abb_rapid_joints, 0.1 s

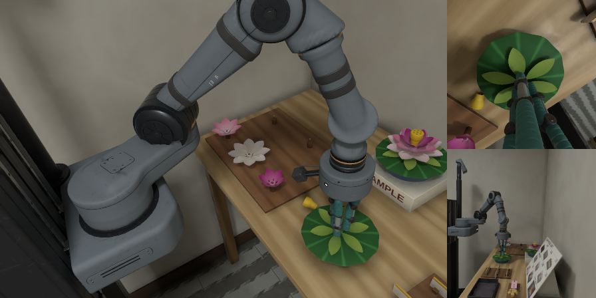R joints -20 59 42 116 -6 27 -49, 470 -157 61, 0 1 -100, 4 -100 -1, 16. Torso joints 750. Base. Camera 107 -494 699, 27 73 -62, 88 -45 -15
MoveAbsJ [-20.4,59.5,41.6,115.8,-6.2,26.6,-48.8], vmax, fine, tool0;
g_MoveTo 15.9;
Set_torso [749.6];
Set_base [0.0,0.0,0.0];

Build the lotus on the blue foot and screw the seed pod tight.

g_MoveTo 25.0;
